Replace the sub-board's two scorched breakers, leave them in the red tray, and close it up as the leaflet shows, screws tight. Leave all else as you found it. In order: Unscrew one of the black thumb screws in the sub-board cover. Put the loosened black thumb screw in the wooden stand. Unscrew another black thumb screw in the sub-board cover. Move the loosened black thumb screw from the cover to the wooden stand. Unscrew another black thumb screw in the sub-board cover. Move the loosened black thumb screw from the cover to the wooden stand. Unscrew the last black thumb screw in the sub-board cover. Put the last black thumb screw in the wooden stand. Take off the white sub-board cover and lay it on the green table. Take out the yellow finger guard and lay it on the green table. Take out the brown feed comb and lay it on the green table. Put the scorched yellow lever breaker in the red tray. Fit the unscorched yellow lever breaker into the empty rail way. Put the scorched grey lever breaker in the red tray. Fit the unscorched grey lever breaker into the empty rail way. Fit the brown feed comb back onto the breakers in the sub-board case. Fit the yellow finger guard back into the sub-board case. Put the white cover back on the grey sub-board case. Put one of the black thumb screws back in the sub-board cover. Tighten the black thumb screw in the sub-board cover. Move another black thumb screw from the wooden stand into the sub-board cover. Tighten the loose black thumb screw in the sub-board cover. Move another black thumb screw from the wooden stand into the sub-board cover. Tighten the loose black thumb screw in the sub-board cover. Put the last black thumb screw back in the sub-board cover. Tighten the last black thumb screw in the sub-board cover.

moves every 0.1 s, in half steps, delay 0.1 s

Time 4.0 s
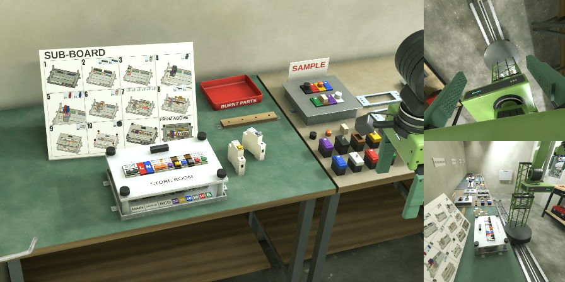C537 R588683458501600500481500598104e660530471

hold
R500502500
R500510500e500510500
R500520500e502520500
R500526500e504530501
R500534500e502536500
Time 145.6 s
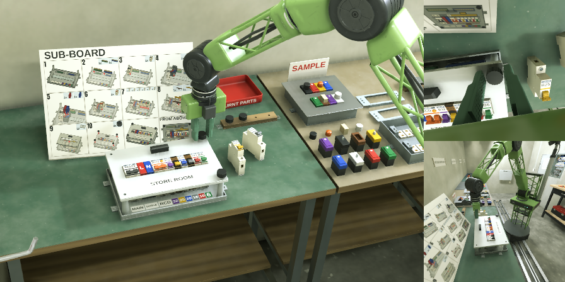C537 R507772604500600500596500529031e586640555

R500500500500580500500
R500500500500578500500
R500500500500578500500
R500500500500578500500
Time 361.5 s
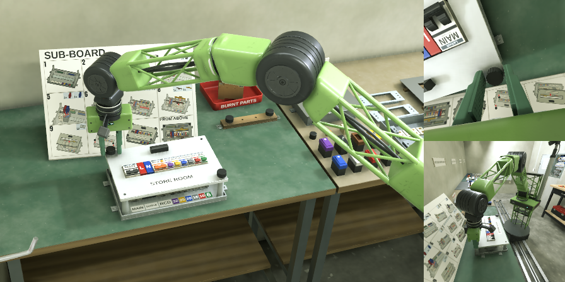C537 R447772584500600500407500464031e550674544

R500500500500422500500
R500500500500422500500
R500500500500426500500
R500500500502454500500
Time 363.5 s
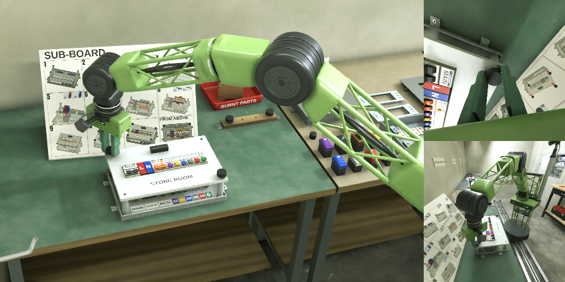C537 R447772584500600500427500568023e550674544

R502500500500580500500
R502500500500578500500
R502500500500578500500
R502500500502580500500
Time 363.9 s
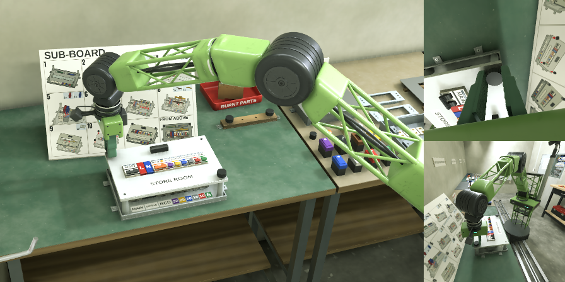C537 R447772584500600500479500598023e550675544

R502500500502580500500
R502500500500578500500
R502500500502578500500
R502500500502580500500
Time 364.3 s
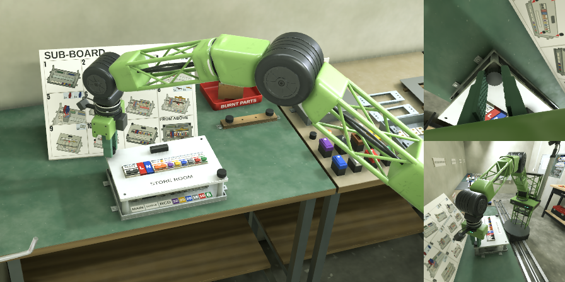C537 R447772584500600500539500592023e550675544

R502500498500580500500
R502500500500578500500
R502500498500578500500
R502500498500580500500
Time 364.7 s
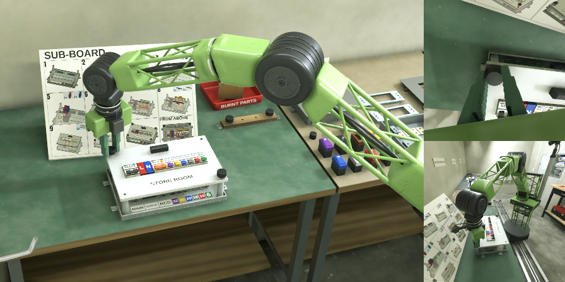C537 R447772584500600500584500553023e550674544

R502500498500580500500
R502500498500578500500
R502500498500578500500
R502500498500580500500
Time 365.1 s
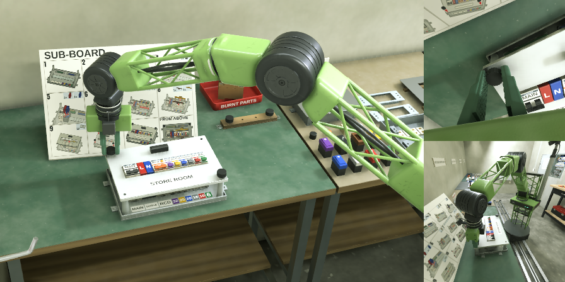C537 R447772584500600500600500495023e550674544

R502500498500580500500
R500500498500578500500
R500500498500578500500
R500500498500578500500
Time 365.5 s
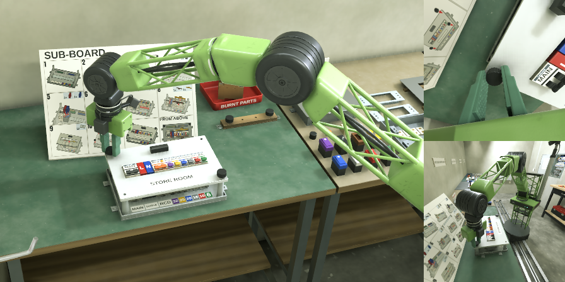C537 R447772584500600500579500439023e550674544

R500500498500578500500
R500500500500580500500
R500500500500580500500
R500500500500578500500
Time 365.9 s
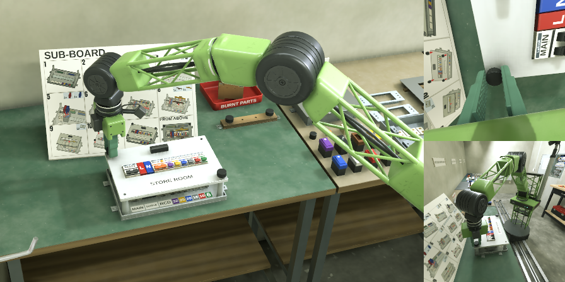C537 R447772584500600500530500405023e550674544

R500500500500578500500
R500500500500574500510
R500500500500546500507
hold
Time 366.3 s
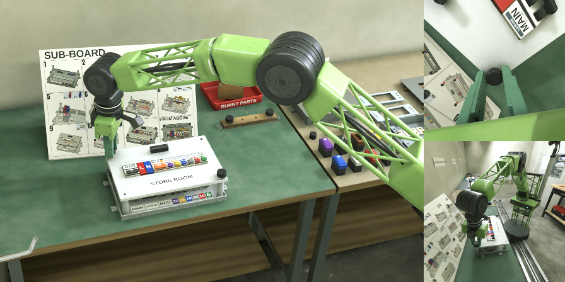C537 R447773584500600500481500402032e550674544

R500500500500502500500
hold
hold
R500500500500466500500
R500500500500432500500
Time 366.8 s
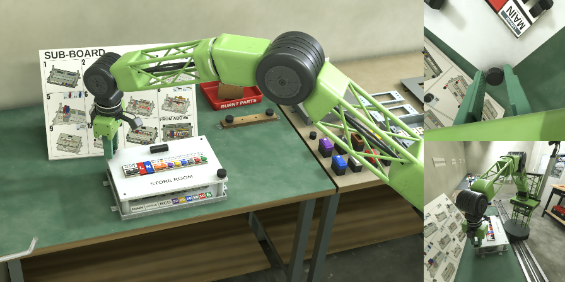C537 R448773584500600500483500401030e550674544

R500500500500422500500
R500500500500420500500
R500500500500420500500
R500500500500422500500
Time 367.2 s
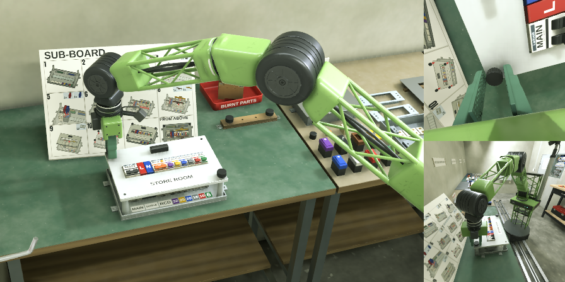C537 R448773584500600500542500409030e550674544

R500500500500422500500
R500500500500420500500
R500500500500420500500
R500500500500422500500
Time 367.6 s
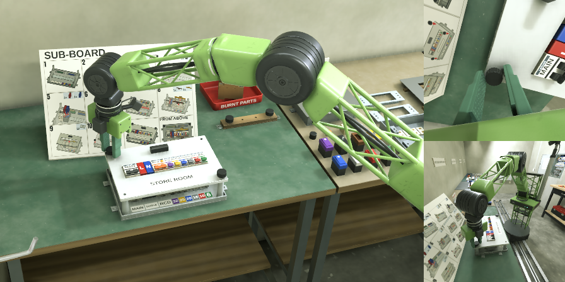C537 R447773584500600500587500450030e550674544

R500500500500422500500
R500500500500422500500
R500500500500422500500
R500500500500420500500
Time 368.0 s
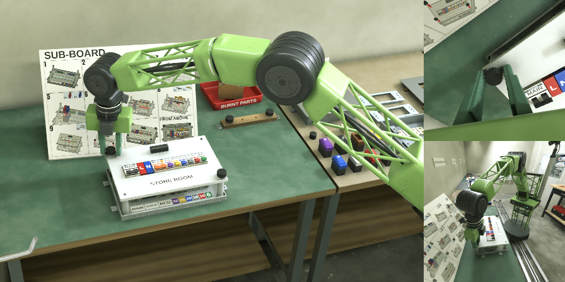C537 R447773584500600500600500508030e550674544

R500500500500420500500
R500500500500422500500
R500500500500422498500
R500500500500422498500
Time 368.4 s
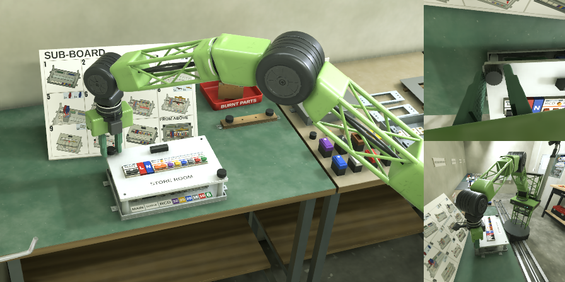C537 R448772584500600500577500564030e550674544

R500500500500420500500
R500500500500420500500
R500500500500422500500
R500500500500422500500
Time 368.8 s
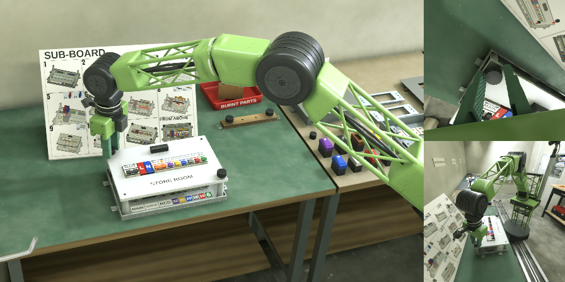C537 R447772584500600500526500596030e550674544

R500498500500422500500
R500500500500422500500
R500502500500420500500
R500500500500420500500
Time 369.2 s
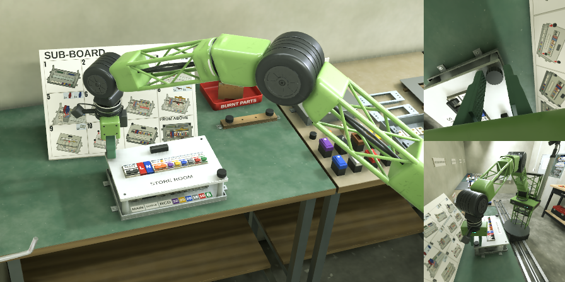C537 R448773584500600500467500594030e550674544

R500500500500422500500
R500500500500422500500
R500500500500420500500
R500500500500420500500
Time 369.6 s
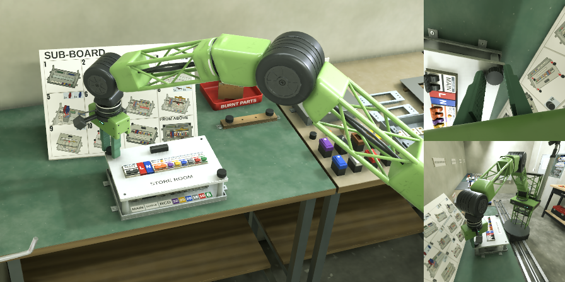C537 R447772584500600500419500558030e550674544

R500500500500422500500
R500498500500422500500
R500500500500422500500
R500500500500422500500
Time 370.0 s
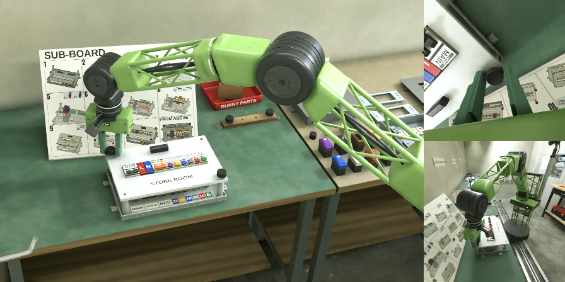C537 R447772584500600500400500501030e550674544

R500500500500420500500
R500500500500420500500
R500500500500422500500
R500500500500422500500
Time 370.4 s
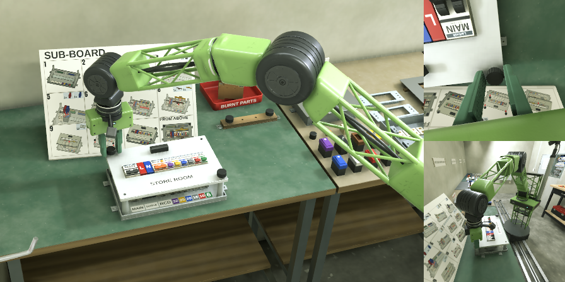C537 R447772584500600500417500444030e550674544

R500500500500426500500
R500500500500454500500
hold
hold
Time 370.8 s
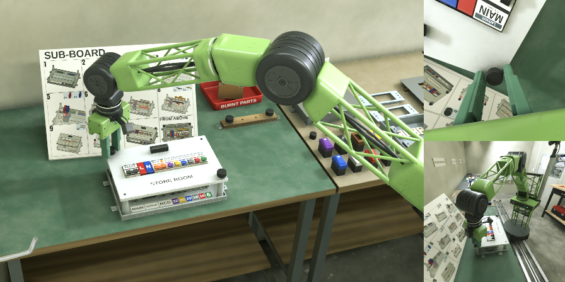C537 R447772584500600500449500414030e550674544

hold
R500500500500534500480
R500500500500568500500
R500500500500578500500
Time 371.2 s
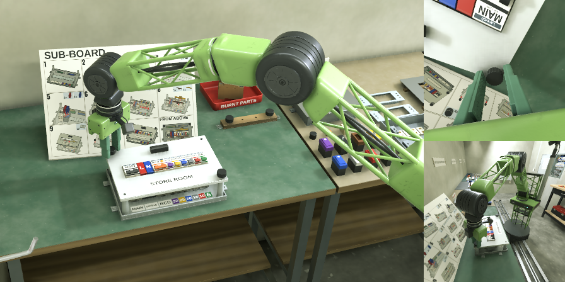C537 R447772584500600500440500420029e550674544

R500500500500580500500
R500500500500580500500
R500500502500578500500
R500500502500578500500
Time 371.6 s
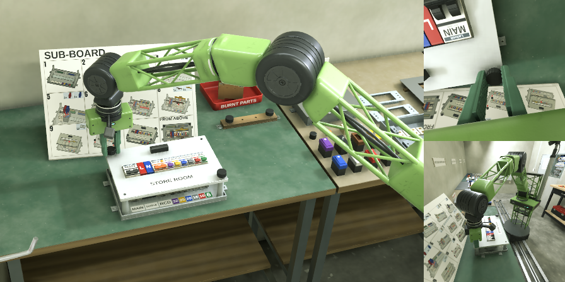C537 R447773584500600500405500469023e550674544

R502500502500580500500
R502500500500580500500
R502500500500578500500
R502500500500578500500
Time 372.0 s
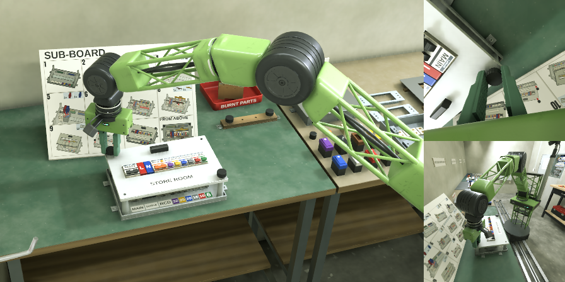C537 R447773584500600500407500536023e550674544

R502500500500580500500
R502500500500580500500
R502500500500578500500
R502500500500578500500
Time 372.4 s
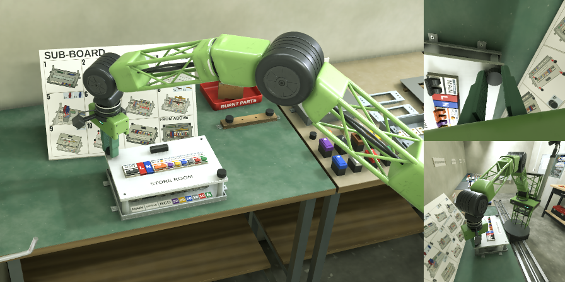C537 R447773584500600500444500583023e550674544

R504500501500580500500
R504500501500580500500
R504500501500580500500
R502500500500578500500
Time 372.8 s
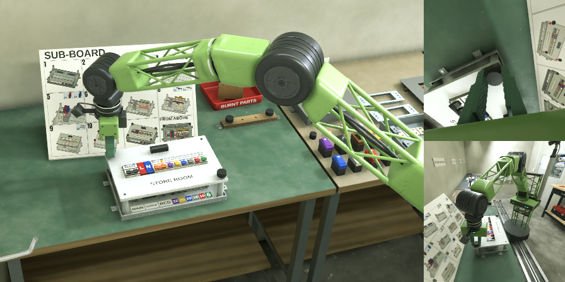C537 R447773584500600500502500600023e550675544

R502500500500578500500
R502500498500580500500
R502500498500580500500
R502500498500578500500
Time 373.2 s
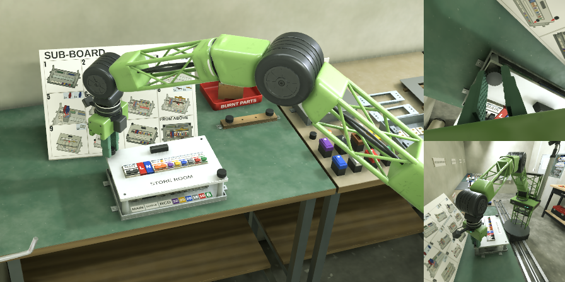C537 R447773584500600500559500581023e550675544

R502500498500578500500
R502500498500580500500
R502500498500580500500
R502500498500578500500
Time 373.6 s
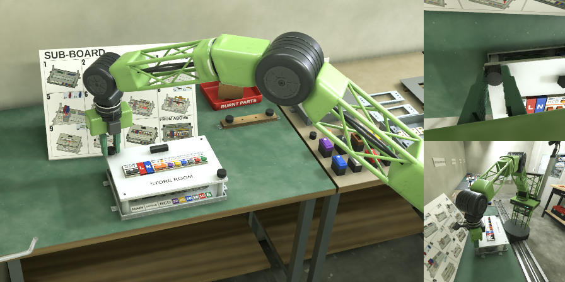C537 R447773584500600500595500532023e550675544

R502500498500578500500
R502500498500580500500
R500500498500580500500
R500500498500578500500
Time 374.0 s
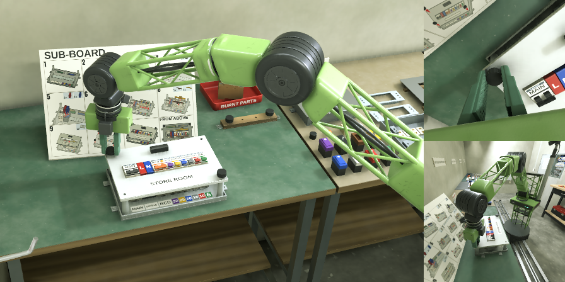C537 R447773584500600500596500472023e550674544

R500500498500578500500
R500500498500580500500
R500500498500580500500
R500500498500578500500
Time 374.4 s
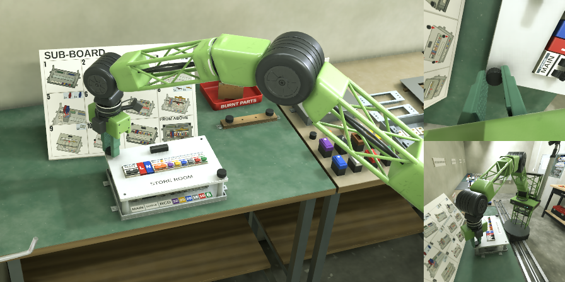C537 R447773584500600500569500427023e550674544

R500500500500578500500
R500500500500578500500
R500500500500580500500
R500500500500574500510
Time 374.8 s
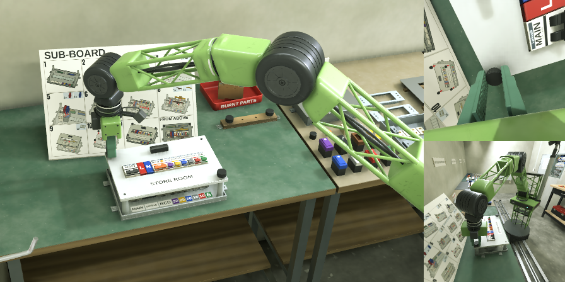C537 R448773584500600500508500400023e550674544

R500500500500544500508
R500500500500516500500
hold
hold
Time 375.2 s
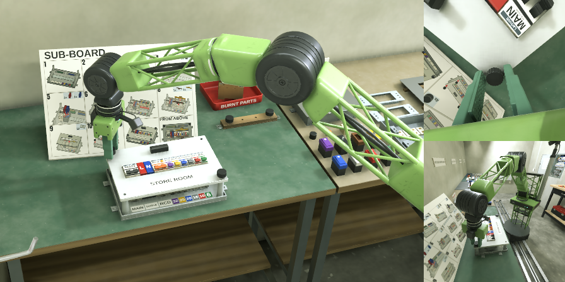C537 R448773584500600500479500402031e550674544

hold
R500500500500466500500
R500500500500432500500
R500500500500420500500
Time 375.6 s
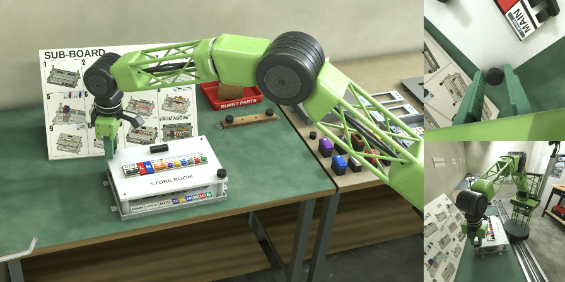C537 R448773584500600500505500400031e550674544

R500500500500420500500
R500500500500422500500
R500500500500422500500
R500500500500420500500
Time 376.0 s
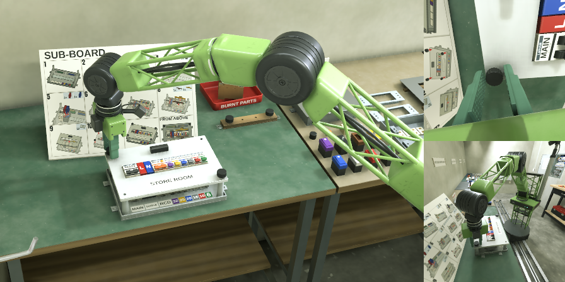C537 R448773584500600500561500421031e550674544

R500500500500420500500
R500500500500422500500
R500500500500422500500
R500500500500420500500
